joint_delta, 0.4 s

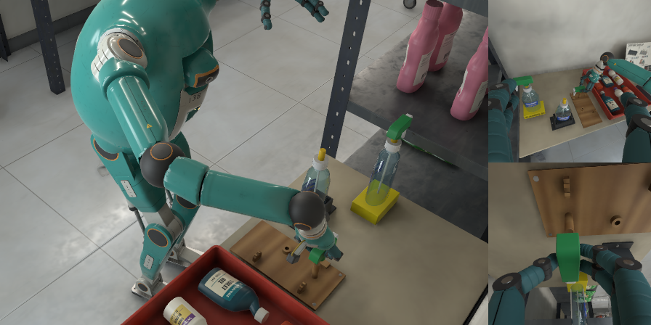R joints 76 62 -51 56 -76 79 23, 620 -340 114, 13 42 -90, -96 29 0, 19, tips 0 -19 144, 12 17 147, -12 17 147. L joints 129 60 -60 131 -110 71 -11, 406 -46 494, 71 -56 -42, -60 -80 5, 126, tips 0 75 145, 12 -74 147, -12 -74 147. Torso joints 452. Base. Camera 723 -1152 1090, -26 69 -68, 92 40 6

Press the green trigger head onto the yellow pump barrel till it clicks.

R589542510599504562649485t500524489i500479492m500479492 L499500500500500500500500 B500500500
